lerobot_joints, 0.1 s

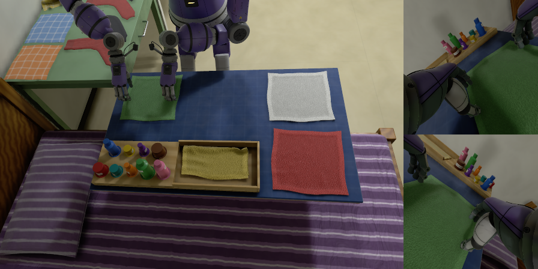R joints 15 82 -57 128 -9 -43 90, 289 -297 43, 2 0 -100, 100 5 2, 60, tips 15 9 125, 21 84 125, 4 84 125, -13 85 122. L joints 20 1 -65 107 -30 -88 59, 290 -106 43, 2 0 -100, -100 5 -2, 59, tips 15 -10 125, 21 -84 125, 4 -84 126, -13 -85 122. Torso joints 496. Base. Camera 1056 237 992, -50 -17 -85, -10 99 -13
{"right_j1.pos": 15.4, "right_j2.pos": 82.0, "right_j3.pos": -56.6, "right_j4.pos": 128.1, "right_j5.pos": -9.1, "right_j6.pos": -43.1, "right_j7.pos": 89.9, "right_grip.pos": 62, "right_thumb_x.pos": 14.7, "right_thumb_y.pos": 9.4, "right_thumb_z.pos": 124.6, "right_index_x.pos": 21.2, "right_index_y.pos": 84.2, "right_index_z.pos": 125.2, "right_middle_x.pos": 3.9, "right_middle_y.pos": 84.4, "right_middle_z.pos": 125.2, "right_ring_x.pos": -12.8, "right_ring_y.pos": 85.0, "right_ring_z.pos": 121.6, "left_j1.pos": 20.2, "left_j2.pos": 1.5, "left_j3.pos": -65.4, "left_j4.pos": 107.5, "left_j5.pos": -29.8, "left_j6.pos": -88.3, "left_j7.pos": 58.6, "left_grip.pos": 62, "left_thumb_x.pos": 14.6, "left_thumb_y.pos": -9.8, "left_thumb_z.pos": 124.5, "left_index_x.pos": 20.8, "left_index_y.pos": -83.9, "left_index_z.pos": 125.5, "left_middle_x.pos": 4.1, "left_middle_y.pos": -84.2, "left_middle_z.pos": 125.6, "left_ring_x.pos": -12.9, "left_ring_y.pos": -84.6, "left_ring_z.pos": 122.0, "t1.pos": 496.2, "forward.pos": 0.0, "left.pos": 0.0, "turn_left.pos": 0.0}

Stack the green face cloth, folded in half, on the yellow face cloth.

{"right_j1.pos": 15.3, "right_j2.pos": 81.6, "right_j3.pos": -56.7, "right_j4.pos": 127.6, "right_j5.pos": -9.4, "right_j6.pos": -42.9, "right_j7.pos": 89.8, "right_grip.pos": 63, "right_thumb_x.pos": 14.8, "right_thumb_y.pos": 9.9, "right_thumb_z.pos": 124.6, "right_index_x.pos": 21.2, "right_index_y.pos": 84.4, "right_index_z.pos": 125.2, "right_middle_x.pos": 3.9, "right_middle_y.pos": 84.6, "right_middle_z.pos": 125.2, "right_ring_x.pos": -12.8, "right_ring_y.pos": 85.2, "right_ring_z.pos": 121.7, "left_j1.pos": 20.0, "left_j2.pos": 1.5, "left_j3.pos": -65.5, "left_j4.pos": 107.0, "left_j5.pos": -30.0, "left_j6.pos": -87.7, "left_j7.pos": 58.9, "left_grip.pos": 62, "left_thumb_x.pos": 14.7, "left_thumb_y.pos": -10.0, "left_thumb_z.pos": 124.5, "left_index_x.pos": 20.8, "left_index_y.pos": -83.3, "left_index_z.pos": 125.4, "left_middle_x.pos": 4.1, "left_middle_y.pos": -83.7, "left_middle_z.pos": 125.6, "left_ring_x.pos": -12.9, "left_ring_y.pos": -84.7, "left_ring_z.pos": 122.0, "t1.pos": 496.2, "forward.pos": 0.0, "left.pos": 0.2, "turn_left.pos": 0.0}
